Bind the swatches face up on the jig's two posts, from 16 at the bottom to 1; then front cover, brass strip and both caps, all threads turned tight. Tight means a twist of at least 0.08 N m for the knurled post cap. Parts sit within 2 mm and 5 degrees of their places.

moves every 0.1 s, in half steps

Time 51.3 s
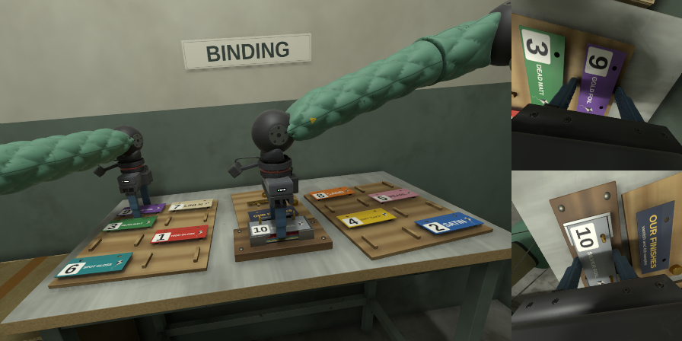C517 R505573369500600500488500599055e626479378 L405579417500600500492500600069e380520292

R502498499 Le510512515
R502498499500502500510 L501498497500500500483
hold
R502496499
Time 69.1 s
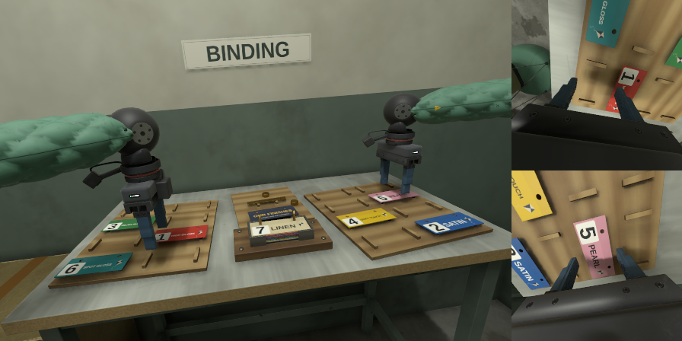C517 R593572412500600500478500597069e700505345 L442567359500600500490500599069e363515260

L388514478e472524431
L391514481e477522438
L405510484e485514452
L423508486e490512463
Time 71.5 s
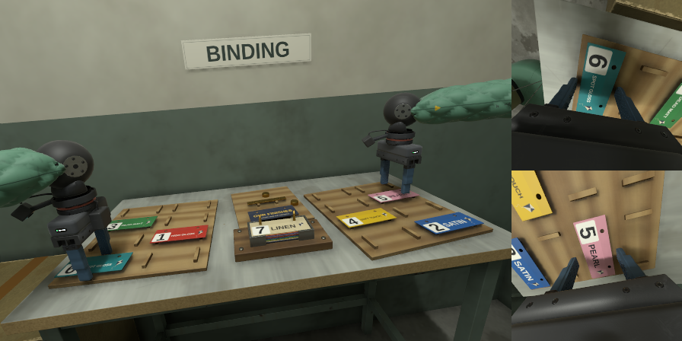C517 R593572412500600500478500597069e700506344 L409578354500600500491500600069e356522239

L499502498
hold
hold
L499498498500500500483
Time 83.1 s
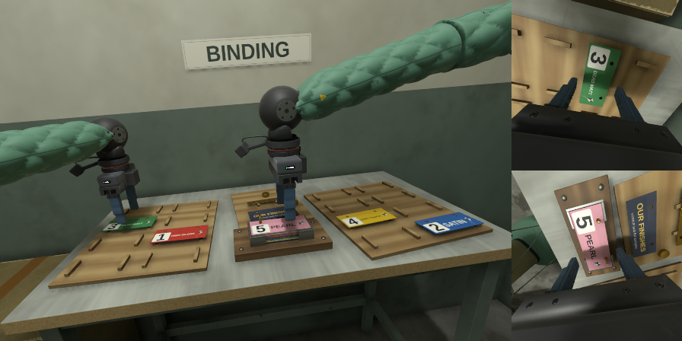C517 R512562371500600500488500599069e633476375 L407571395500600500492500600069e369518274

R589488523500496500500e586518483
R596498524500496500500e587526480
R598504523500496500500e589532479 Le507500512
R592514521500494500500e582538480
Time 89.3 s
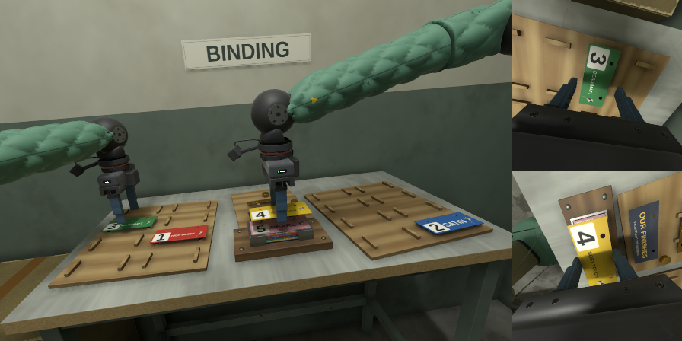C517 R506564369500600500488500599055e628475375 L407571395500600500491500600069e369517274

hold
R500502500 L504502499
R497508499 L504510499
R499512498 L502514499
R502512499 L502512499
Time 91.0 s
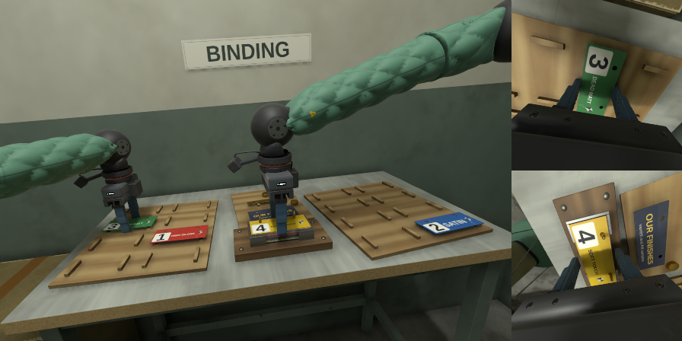C517 R505570369500600500488500599064e626478377 L407579396500600500491500600055e369521274

hold
R502496499 L502494499
R502484499 L504484499
R506470500501500502504 L507472497
R521458498e520490490 L525464492e510486513
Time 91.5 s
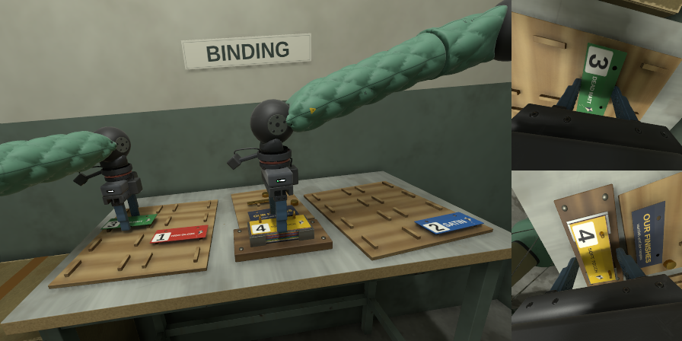C517 R505569369500600500488500599069e627477376 L407577396501600500491500600055e369520274

R540454499e537490485 L547460488
R569466500e565504485 L572462482
R593486501500498500500e588518482 L588470478
R609498504e601528477 L598476476
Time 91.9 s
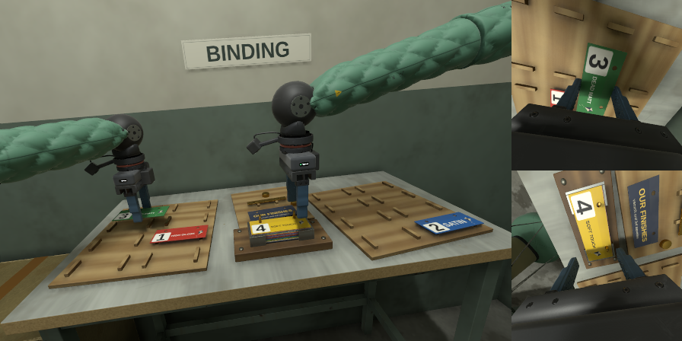C517 R519561369500600501488499599069e642476372 L421570392500600500491500600055e371516276

R611502503499498498500e604532474 L597478474500498500500
R610506501499496498500e602538470 L595478473
R610512499e604544465 L597478472
R608514500500496500500e600546460 L595480475
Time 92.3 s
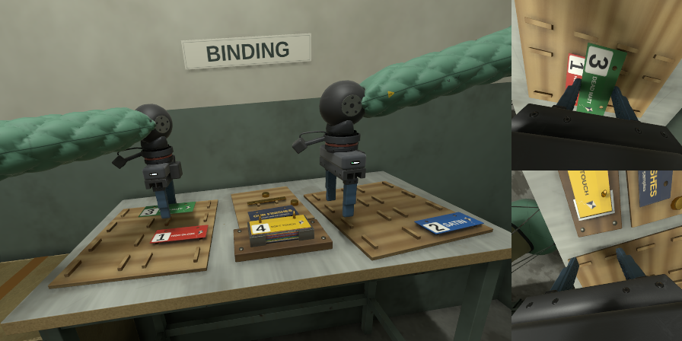C517 R542563370500600500485500599069e666483364 L441566387500600501490499600055e373513279

R608514502500496500500e600550453 L597480474
R608512502500496500500e598554448 L597480474
R608514502499496498500 L593482474500498500500
R608512502 L595486473
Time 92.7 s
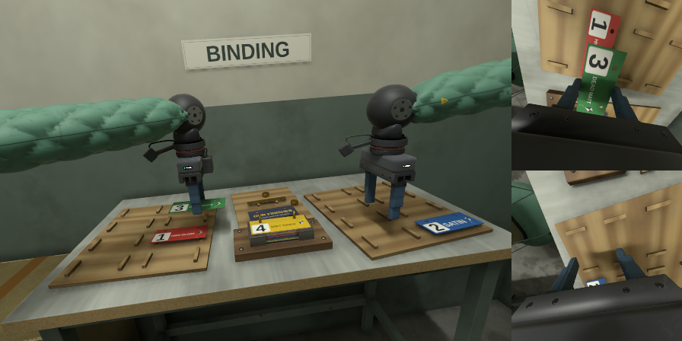C517 R566566371499600500482500598069e690495351 L462562381500600501490499599055e378510286

R606514501501496497500 L595490473
R603514500e582568430 L595494473e536494548
R606514501499496498500e577570424 L595498473e542492552
R592510500e565566431 L597500472e545496553
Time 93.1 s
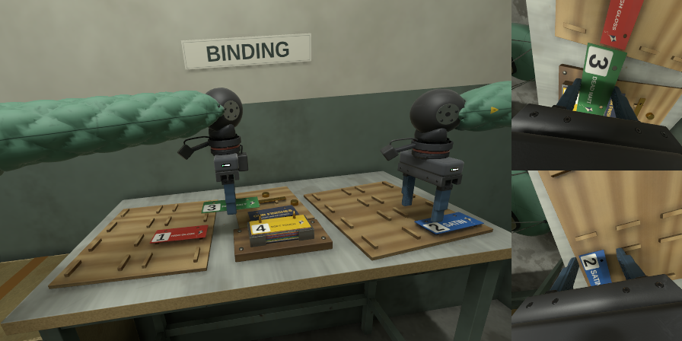C517 R588570371500600500480500598069e709511334 L482561376499600500490500599055e385507295

R577508499500496500500e550560441 L595504473499498498500e547500552
R554504500 L584504477
R537502500501498497500 L572504480
R522500500501498497500 L553504483
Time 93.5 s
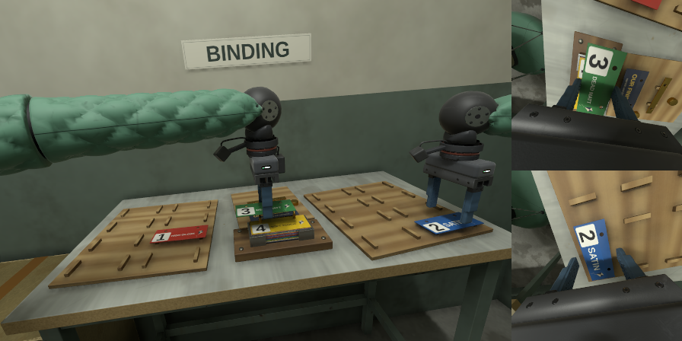C517 R602572372500600500478500597069e718522323 L501562371500600500489500599055e394506304

R510498498 L536504488
R503496497 L520500492
L510498494
hold
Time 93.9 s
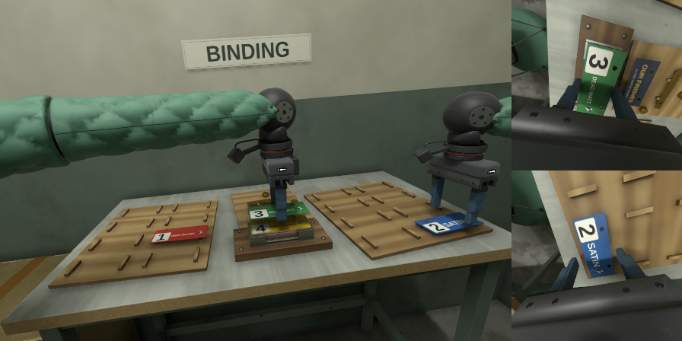C517 R603572372500600500477500597069e719523322 L506563370500600500489500599055e397507307

hold
L499498498
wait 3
R497496497 L497498497
L494498496
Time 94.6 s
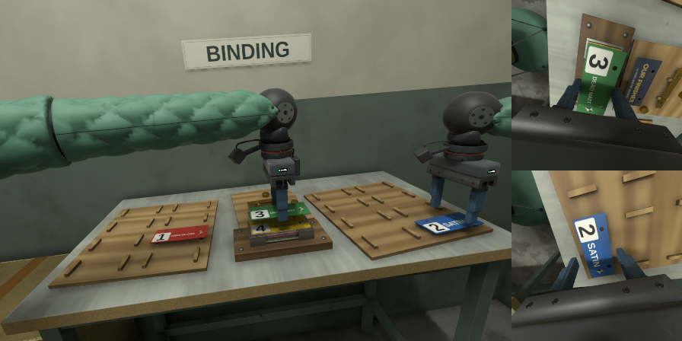C517 R603572372500600500477500597069e719523322 L506563370500600500489500599055e397507307

R497496497
hold
hold
R499504498 L502502499
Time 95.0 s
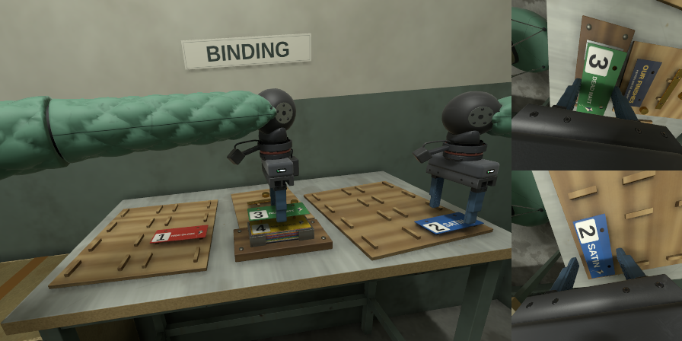C517 R603572371500600500477500597069e718523322 L506563370500600500489500599055e396507307

R497510499 L504508499
R497512499 L501510497
R497512497 L499510498
R499512496 L499510498
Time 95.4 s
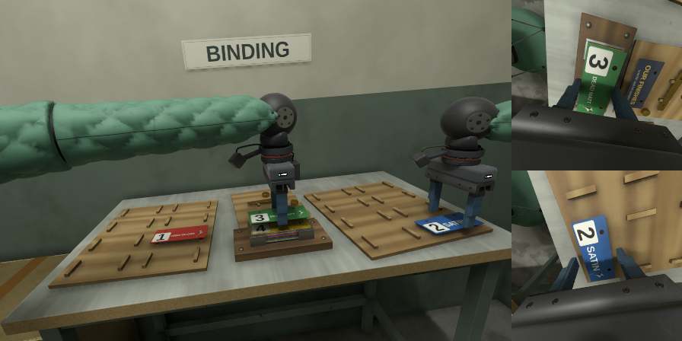C517 R602575372500600500477500597069e718523322 L506566370500600500489500599055e396508307

R499512498 L501510497e507504508
R499512498 L499510498
R499512498 L499510496
R499510498 L499506496
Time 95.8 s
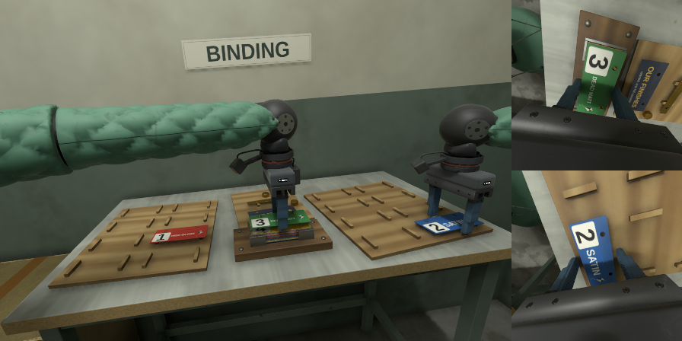C517 R602578372500600500477500597069e718523322 L506569370500600500489500599055e397509307

R499506498 L499502498
hold
hold
R499496496500500500483 L499496498500498500510
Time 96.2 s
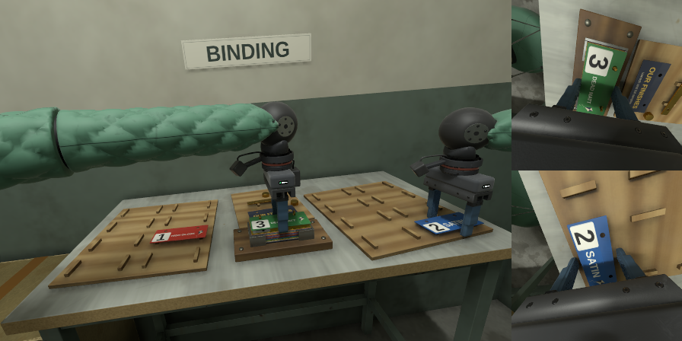C517 R602580372500600500477500597069e718524322 L506569370500600500489500599055e397509308

hold
hold
hold
R499494498 L499494496
R497484499 L499484496
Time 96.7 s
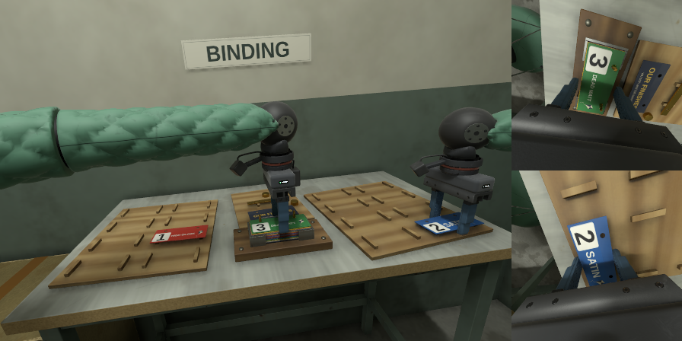C517 R602579372500600500477500597055e718524322 L506569370500600500488500599065e397509308

R493472499 L495470498500500500504
R475464497 L478460500
R453462495500502500500 L458458504
R427466495 L429472507
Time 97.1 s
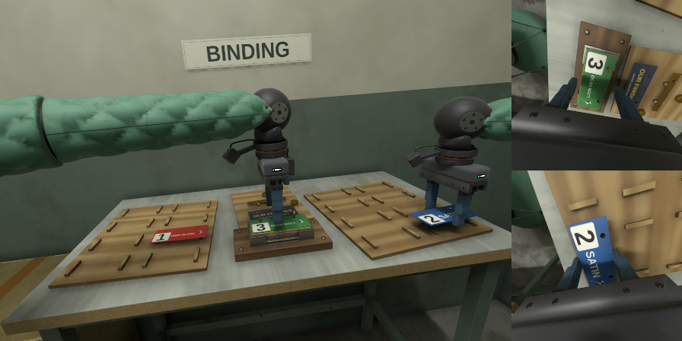C517 R597573371500600500478500597055e715519327 L502562370500600500488500599069e394506304

R408470496500502500500 L407488509500502500500e456506455
R399472495500504500500 L397500511e455510451
R396474494 L397504511e457516453
R396476494501502502500 L399512511e457524453
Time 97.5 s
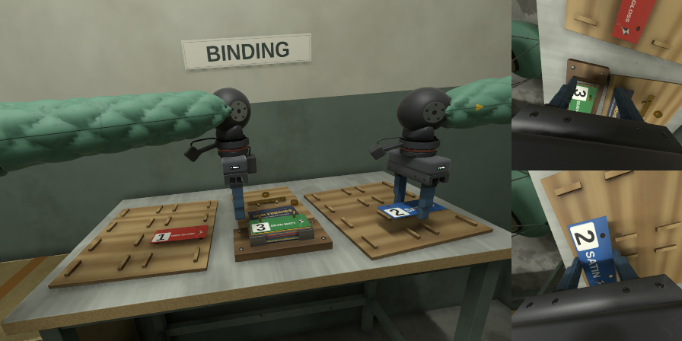C517 R577568371500600500480500598055e699503344 L481562373500600499489501599069e384508293

R396476494501504502500 L399520512503502501500e460526454
R396476494 L399526512e467528460
R395476495500502500500 L401526512500502500500e469526461
R393478496500504500500 L409524510
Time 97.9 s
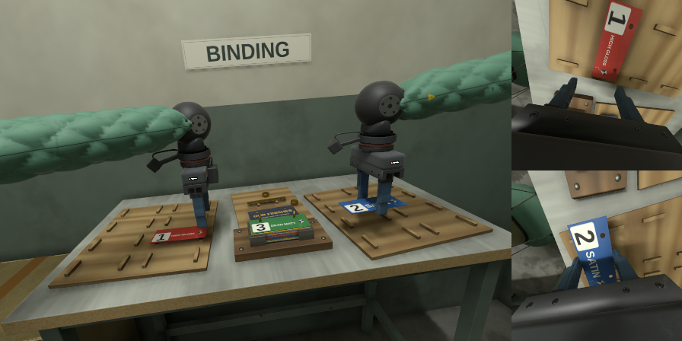C517 R557564370500600500482500598055e678490358 L463566376500600500490500599069e375513282

R395484495 L426520508
R395490495501502502500 L446514505501502502500
R393494496501504502500 L462508502
R395498495e382478545 L478504500
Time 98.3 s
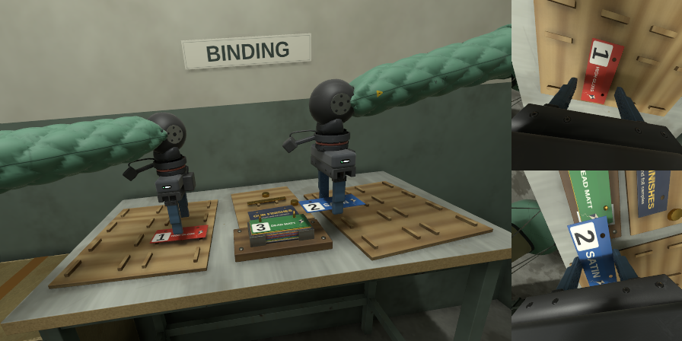C517 R535562370500600500484500599055e656483369 L448571378500600500491500600069e371516277

R395502495e381482541 L487500501
R407502494501504502500e394490532
R425504496e413498524
R445504496501504502500
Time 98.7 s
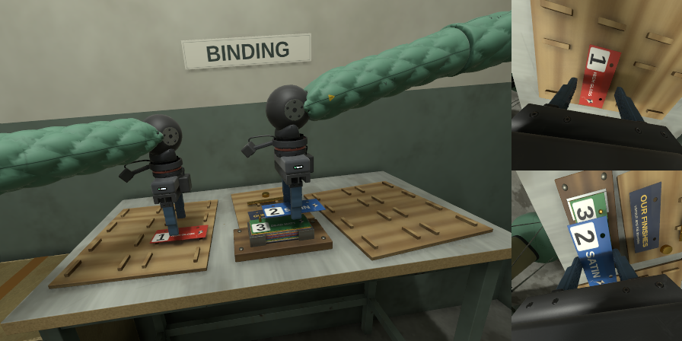C517 R512563369500600500487500599055e635479375 L446572378500600500491500600069e371516276

R462502498
R480502497
R491500499
R497498499
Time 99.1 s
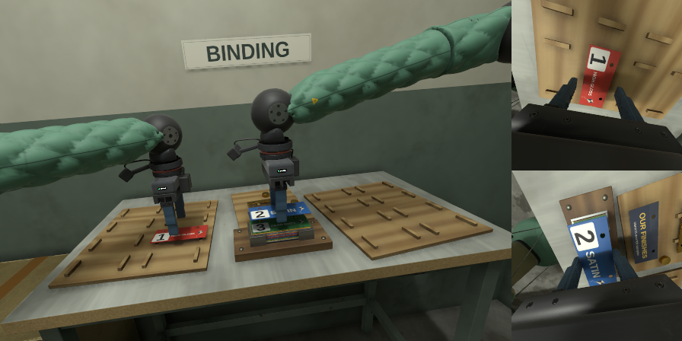C517 R506564369500600500488500599055e628478377 L446571378500600500491500600069e371516276

hold
hold
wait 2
R504498499
R506498500 L504498499
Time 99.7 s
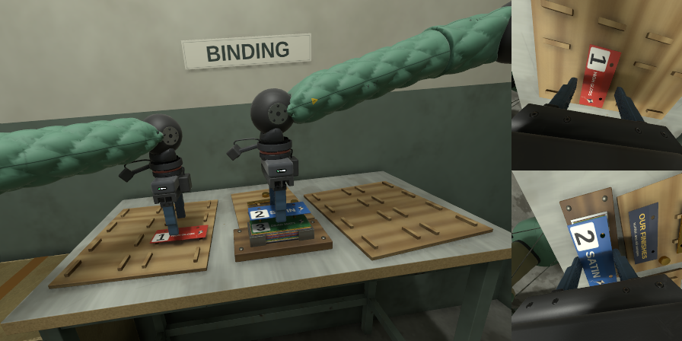C517 R506564369500600500488500599055e628478377 L446571378500600500491500600069e371516276

L504496500
L504496500
hold
L501498497
R501500497
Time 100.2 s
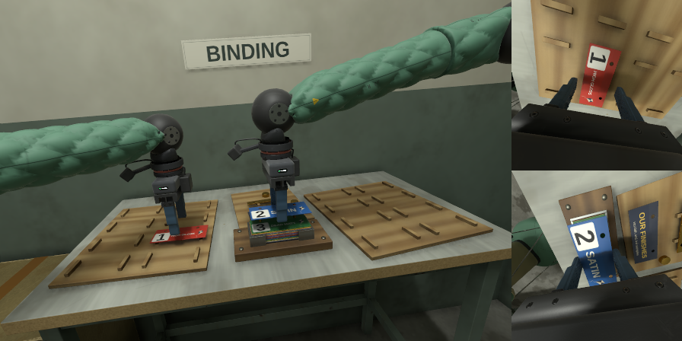C517 R506564369500600500488500599055e629479377 L446571378500600500491500600069e371516277

R499504498 L502506499
R497508499 L503514501
R500512500 L503520501
R502514499 L502518499
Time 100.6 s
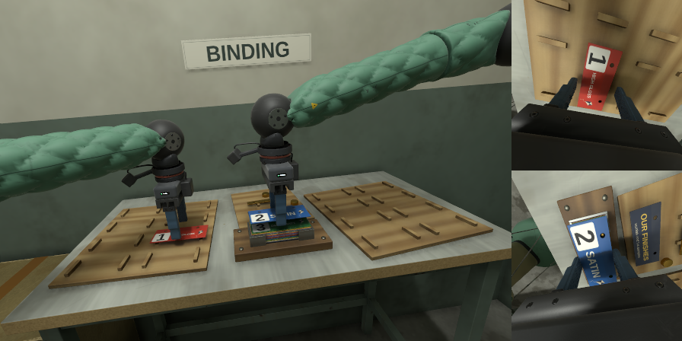C517 R506566369500600500488500599055e628480377 L446575379500600500491500600069e371517277

R501514497 L501518497e503510507
R501512497 L501518497
R502508499 L502512499
R502504499500502500500 L502508499
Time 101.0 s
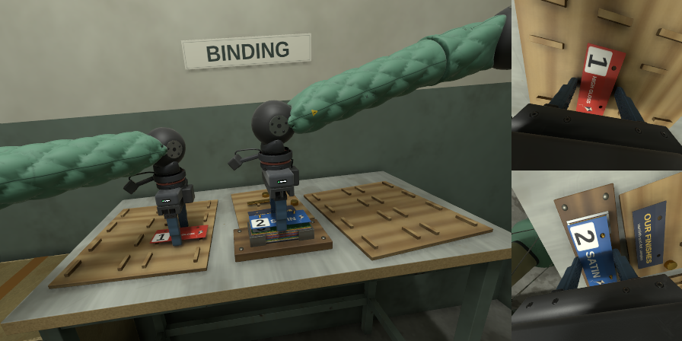C517 R506569369500600500488500599055e628481378 L446579379500600500491500600069e371519277

hold
R501498497500500500500
R501496497500500500510 L502496499500502500483
hold
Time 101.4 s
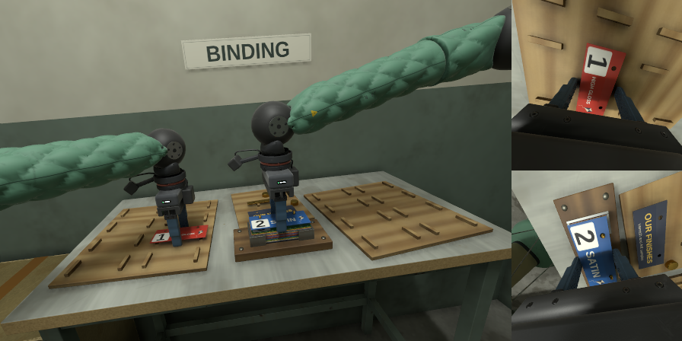C517 R506569369500600500489500599065e627481378 L446579379500600500492500600069e371519277

L502496499500500500500
hold
R502496499 L501496497
R502484499 L503486497
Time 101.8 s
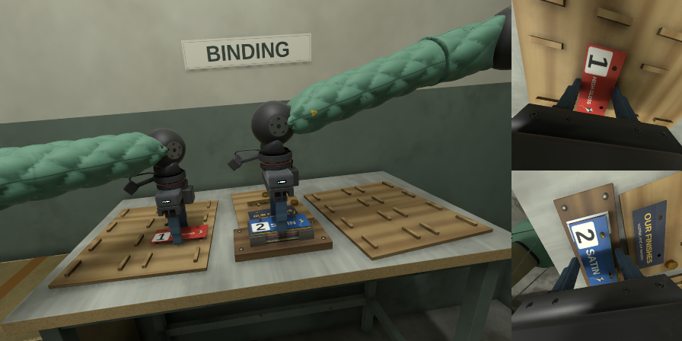C517 R506569369500600500489500599065e627481378 L446579379500600500492500600055e371519277

R504470500500500500504 L507472497
R523462504e520490492 L520458496
R544460508 L538450493
R566472514 L565444489
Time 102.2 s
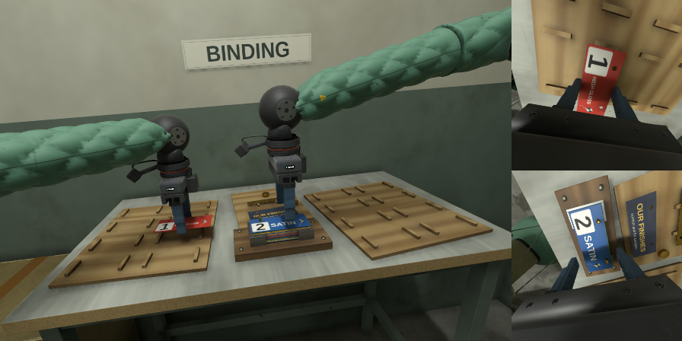C517 R511562371500600500489500599069e633478376 L452570378500600500492500600055e372516279

R579488520 L585446487500498500500e530474542
R586498521 L596456487e538474552
R586498521 L600464486500498500500e542482556
R584496522 L605476482e545486559
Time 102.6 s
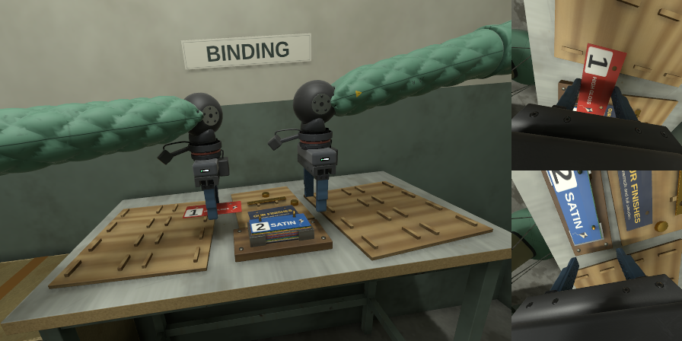C517 R529561376500600500489500599069e651482371 L472562375500600500490500600055e379509287

R583496518 L605488482e548490560
R584496520 L607496483e551496563
R584496520 L605500484500498500500e553500563
R578496518 L595504484e551502557
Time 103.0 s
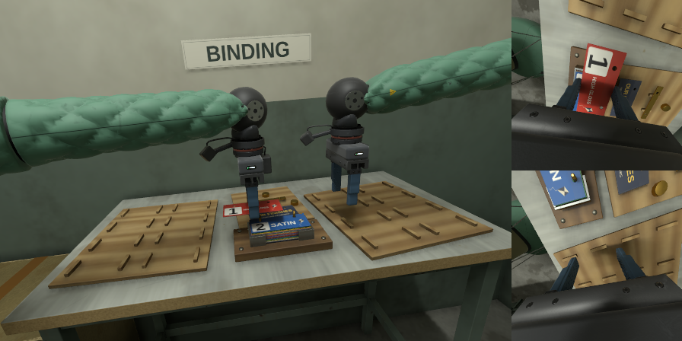C517 R547561380499600500489500599069e669488364 L494562372499600500489500599055e389506299

R571496515 L576504485e542504546
R552496511 L554504489499498498500e534506536
R536496509 L538504491
R519496505 L519502494
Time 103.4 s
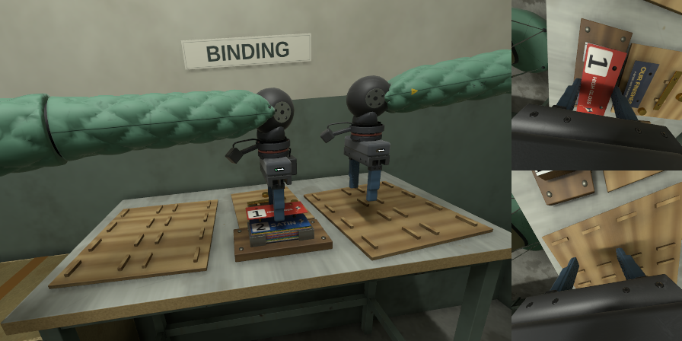C517 R558561383500600500489500599069e680492358 L505563370500600500488500599055e396506306

R511496500 L511500496
R504496499
hold
hold
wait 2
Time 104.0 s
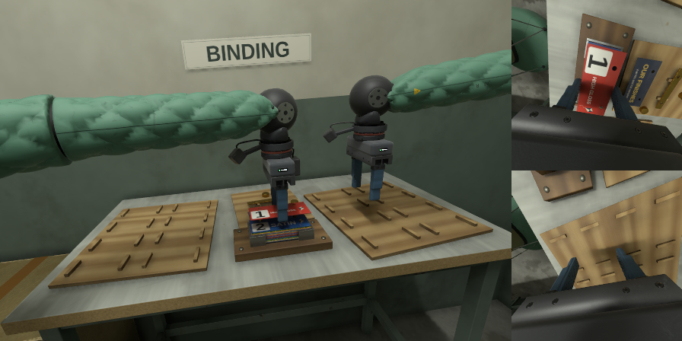C517 R559561383500600500489500599069e682493357 L506563370500600500488500599055e397506307

hold
R496496495 L496498495
hold
hold
hold
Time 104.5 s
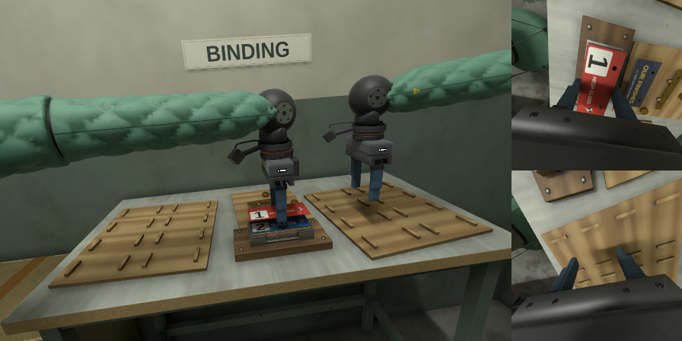C517 R558561383500600500489500599069e681493357 L506564369500600500488500599055e397506307

L501502497
L501508497
L501510497
L499512498
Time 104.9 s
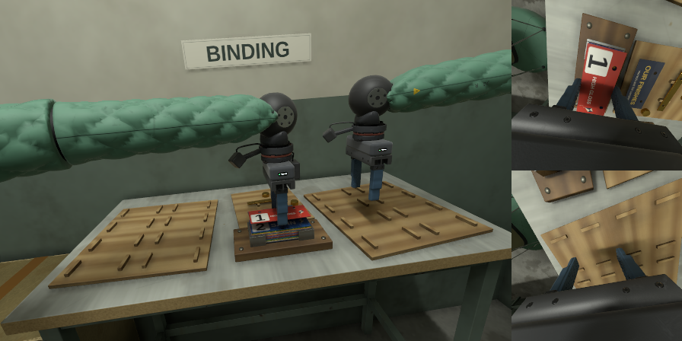C517 R558561383500600500489500599069e681493357 L506566369500600500488500599055e397507307

L499512498
L499512498502500499500
L499506498
L499502498500500500510
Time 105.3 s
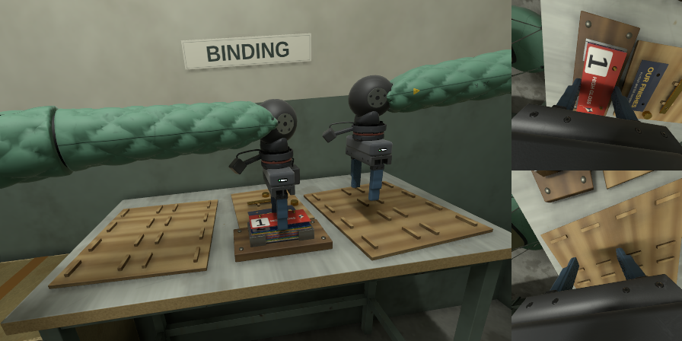C517 R558561383500600500489500599069e681493357 L506568370500600500488500599055e396509307

hold
hold
hold
R495496498 L499494496
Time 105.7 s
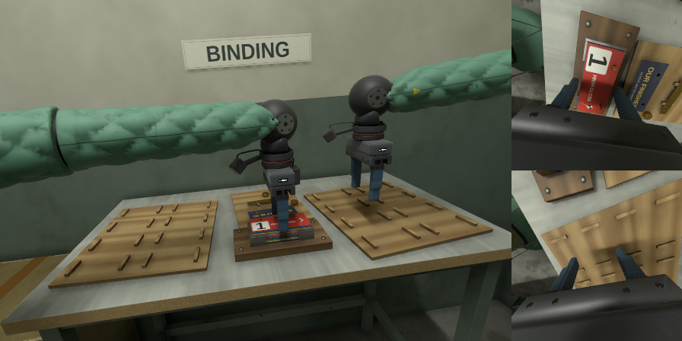C517 R558561383500600500489500599069e681493357 L506568370500600500488500599065e397509308

R483498500500498500500 L499484496
R467498504 L495472498500500500475
R444498512500498500500e441480535 L476464499
R429498516500498500500e424474541 L452464500e476488473
